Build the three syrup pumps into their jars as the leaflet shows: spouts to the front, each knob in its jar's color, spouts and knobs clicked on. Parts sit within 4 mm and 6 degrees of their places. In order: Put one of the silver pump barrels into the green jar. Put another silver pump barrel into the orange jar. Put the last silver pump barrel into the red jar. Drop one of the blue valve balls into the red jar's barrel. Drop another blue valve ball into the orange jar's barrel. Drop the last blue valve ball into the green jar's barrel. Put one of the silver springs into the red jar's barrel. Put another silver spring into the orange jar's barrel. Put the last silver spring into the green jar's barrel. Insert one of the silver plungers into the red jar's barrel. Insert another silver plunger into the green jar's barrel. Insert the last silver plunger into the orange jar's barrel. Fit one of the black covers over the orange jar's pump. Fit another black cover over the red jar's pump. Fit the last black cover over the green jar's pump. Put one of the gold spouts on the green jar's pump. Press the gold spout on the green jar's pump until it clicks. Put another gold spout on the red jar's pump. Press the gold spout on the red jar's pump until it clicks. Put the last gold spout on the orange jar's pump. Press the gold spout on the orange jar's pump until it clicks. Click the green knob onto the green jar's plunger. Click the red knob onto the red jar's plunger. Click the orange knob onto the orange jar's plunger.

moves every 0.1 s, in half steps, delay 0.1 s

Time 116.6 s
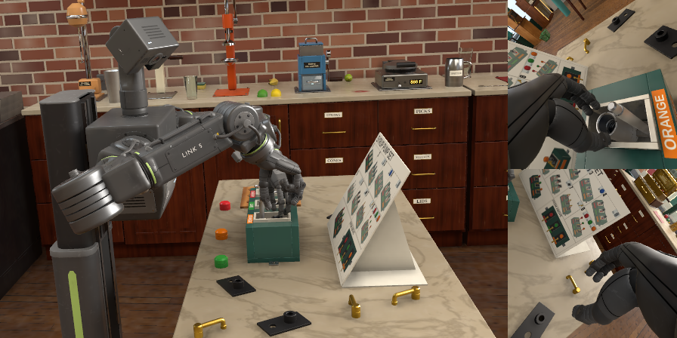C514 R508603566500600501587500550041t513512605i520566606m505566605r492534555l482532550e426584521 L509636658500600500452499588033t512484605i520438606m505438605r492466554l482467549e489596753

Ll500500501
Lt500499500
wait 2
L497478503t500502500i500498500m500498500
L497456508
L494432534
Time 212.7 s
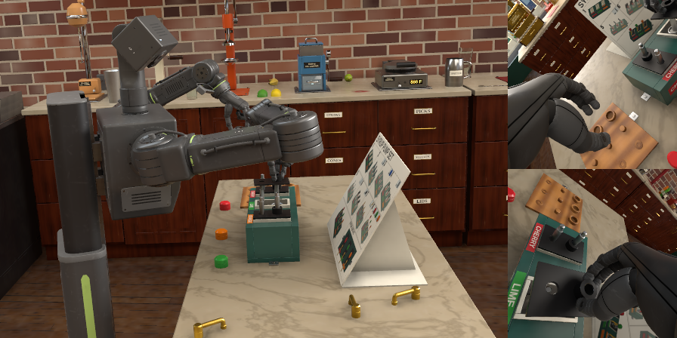C514 R509622686500600498543502590020t513522604i520555605m505553605r491536547l482535543e519576592 L483603758501600500404501527033t512483605i520438605m505438605r492466555l482467550e396591781

R500514497500504500500
R500512494500510500500
R499512493500512500500
R497512494501510499500
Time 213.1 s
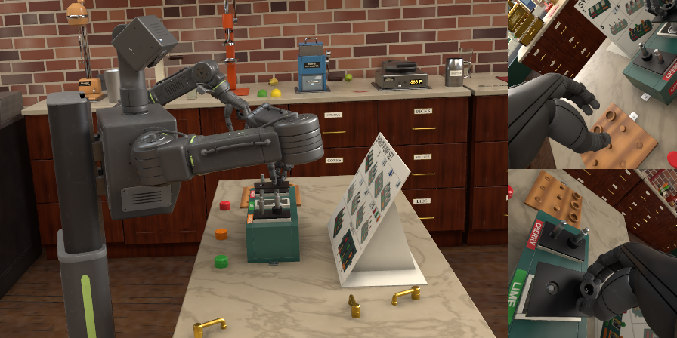C514 R510625686500600498546502589020t513522604i520555605m505553605r491536547l482535543e519577592 L483603758500600500404500527033t512483605i520438605m505438605r492466555l482467550e396591781

R497514497
R499514499
R499514499t502512497i498494498m500495498
hold
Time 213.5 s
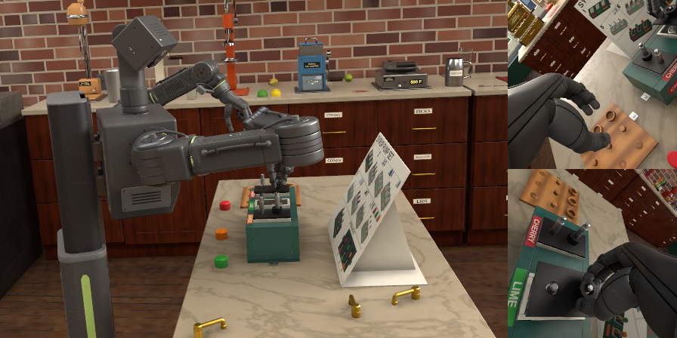C514 R509627685500600498549502587020t513522604i520555605m505553605r491536547l482535543e519579593 L483603758501600500404500527033t512483605i520438605m505438605r492466555l482467550e396591781

R497504497
hold
Rt501508498i500496499m500497499
hold
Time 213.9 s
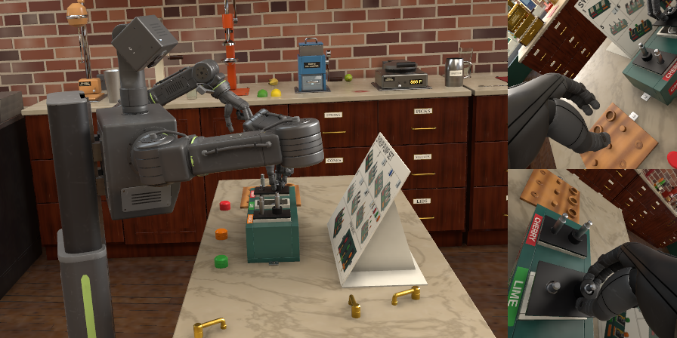C514 R509628685500600498549501587020t513521604i519555605m505553605r491536547l482535543e519580593 L483603758501600500404500527033t512483605i520438605m505438605r492466555l482467550e396591781

Rt500508498
R500504497
R500512497
R500522497
R497528497
R497530497
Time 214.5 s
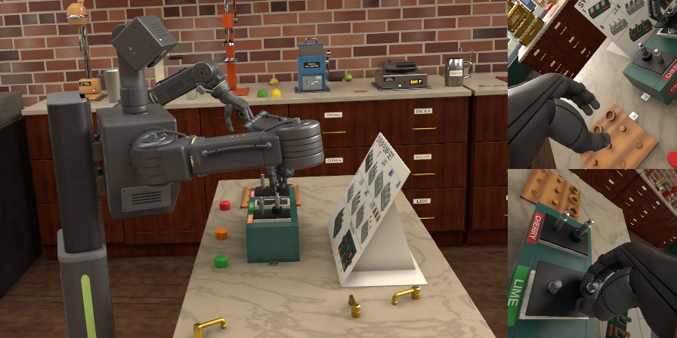C514 R509630685500600498549502587020t513521604i520555605m505553605r491536547l482535543e519581593 L483603758501600500404501527033t512483605i520438605m505438605r492466555l482467550e396591781

R497528497
R499522499
hold
hold
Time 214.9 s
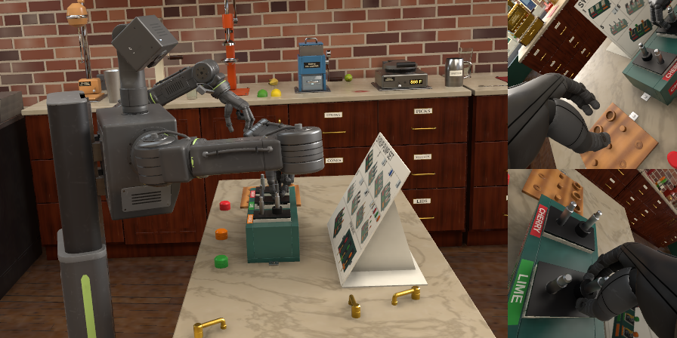C514 R509635685500600498549502587020t513521604i520555605m505553605r491536547l482535543e520584593 L483603758500600500404500527033t512483605i520438605m505438605r492466555l482467550e396591781

hold
hold
Rt500505499i500498500m500498500
Rt500501500i500499500m500499500
Rt500499500i500501500m500501500
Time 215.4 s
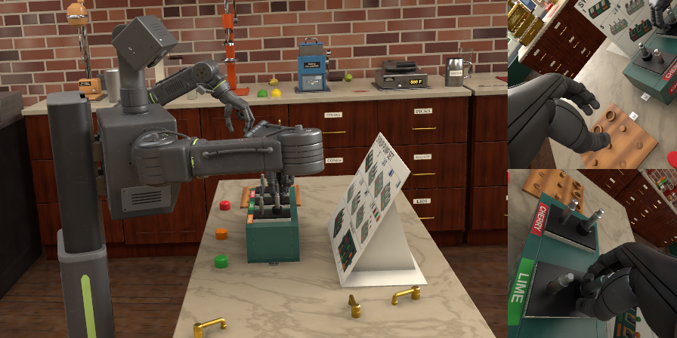C514 R509635685500600498549501587020t513521604i520555605m505554606r491536547l482535543e520584593 L483603758501600500404501527033t512483605i520438605m505438605r492466555l482467550e396591781

Rt500498500i500502500m500502500
Rt500498500m500503500
Rt500497500i500503500m500503500
Rt500497500i500504500m500507500r500499502l500499502
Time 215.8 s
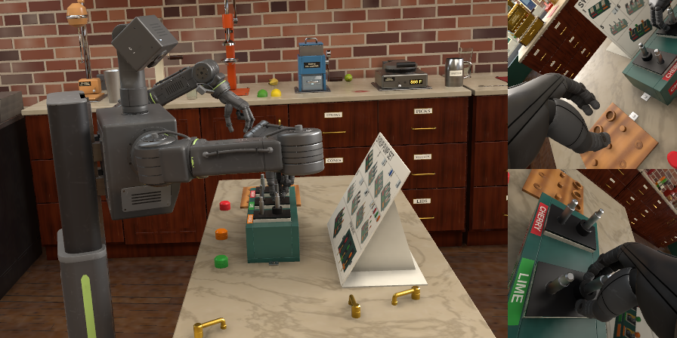C514 R509635685500600498549501587025t513519604i520557605m505556606r491536547l482535543e520584593 L483603758501600500404500527033t512483605i520438605m505438605r492466555l482467550e396591781

Rt500498500i500504500r500499503l500499504
hold
Rm500501499r500499505
Ri500501500l500500501
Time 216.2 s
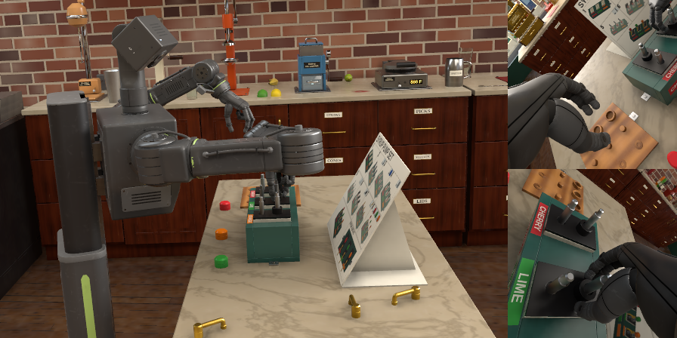C514 R509635685500600498549501587033t513517604i520561605m505562606r491535550l482534546e520584593 L483603758501600500404500527033t512483605i520438605m505438605r492466555l482467550e396591781

Rr500499504l500500501
Rl500500501
Rr500500502l500500501
Rl500500501
Rl501500501
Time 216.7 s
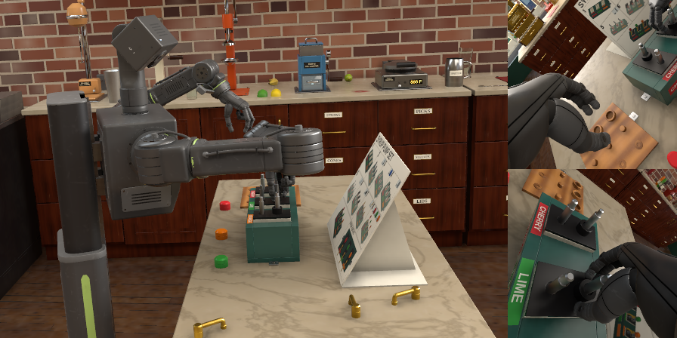C514 R509635685500600498549501587033t513516604i520562605m505562605r491534556l481534548e520584593 L483603758501600500404500527033t512483605i520438605m505438605r492466555l482467550e396591781

R500496497t500502500i500498500m500499500l501499502
R500480497t500504500
R499458496t500501500i500499500e497470497
R500426492500502500500t500503500i500499500m500499500e495452489
R503402480500504500500t500499500i500501500e489442480
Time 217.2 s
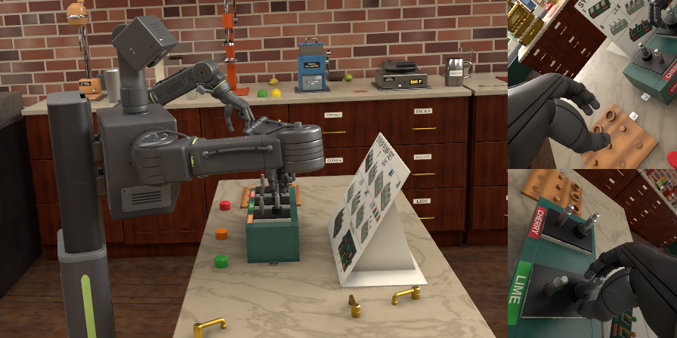C514 R509632685500600498549501587030t513519604i520560605m505561605r492534556l482533550e520583593 L483603758500600500404500527033t512483605i520438605m505438605r492466555l482467550e396591781

R512406452501512501500i500501500e481446449
R523428417501520501500i500501500e472464419
R532466389500528500500
R535498375500532500500i500499500
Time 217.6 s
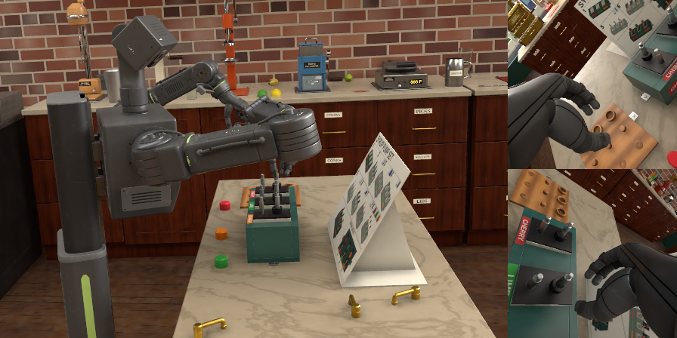C514 R512618677500600499555501583030t513518604i520561605m505560605r492534556l482533550e517574586 L483603758501600500404501527033t512483605i520438605m505438605r492466555l482467550e396591781

R536520368499532501500
R536532368499534501500
R536534368499534501500
R536536368500534500500
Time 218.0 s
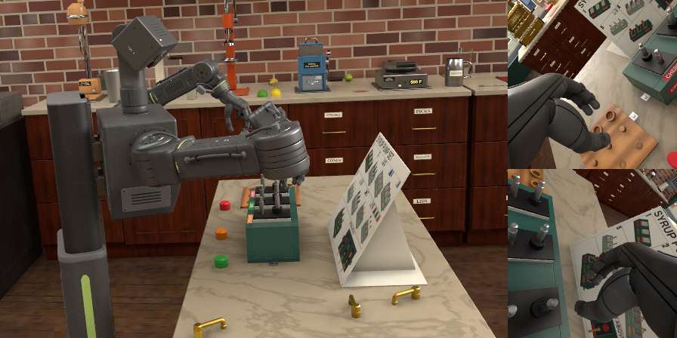C514 R518620656499600499570501572030t513518604i520560605m505560605r492534556l482533550e509577566 L483603758501600500404501527033t512483605i520438605m505438605r492466555l482467550e396591781

R536534365499534499500e410532392
R536536365497534500500e404528401
R536534365497534500500
R536534368499534501500
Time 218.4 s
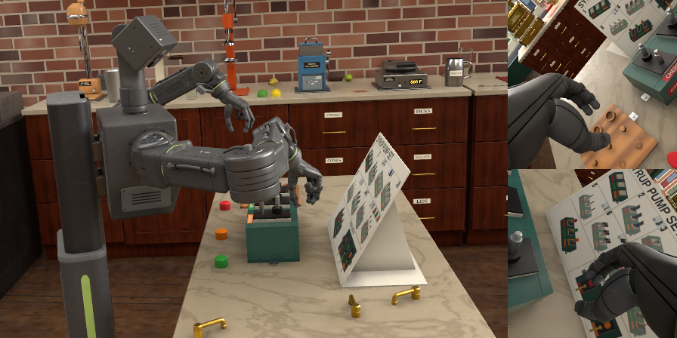C514 R524626634499600500582501557030t513518604i520560605m505560605r492534556l482533550e495583548 L483603758501600500404501527033t512483605i520438605m505438605r492466555l482467550e396591781

R536534368500534500500
R535534369499534499500
R535534369499532499500
R535534369499532499500
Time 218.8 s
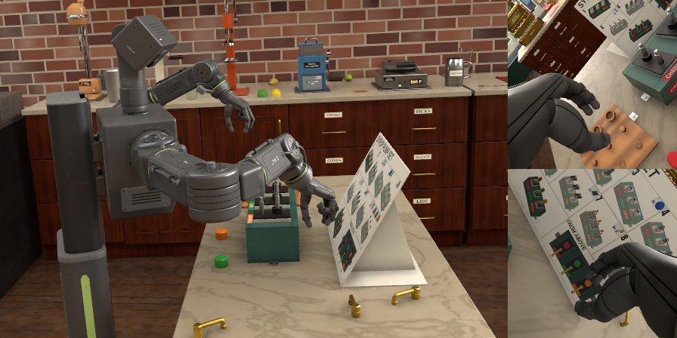C514 R530632612499600500592501540030t513518604i520560605m505560605r492534556l482533550e477588536 L483603758501600500404500527033t512483605i520438605m505438605r492466555l482467550e396591781

R536534368499534499500
R536532368499534499500
R535532369499534499500e439508486
R536532371500532500500e449510491
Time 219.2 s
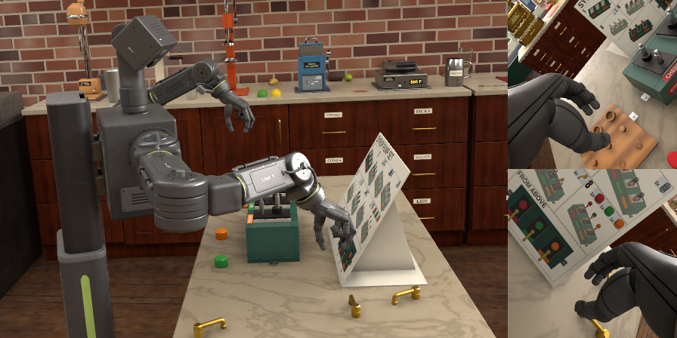C514 R537637591499600500598501522030t513518604i520560605m505560605r492534556l482533550e464589531 L483603758501600500404500527033t512483605i520438605m505438605r492466555l482467550e396591781

R533534376500532500500
R532534386499530499500
R523536411499524499500
R515534438497516500500
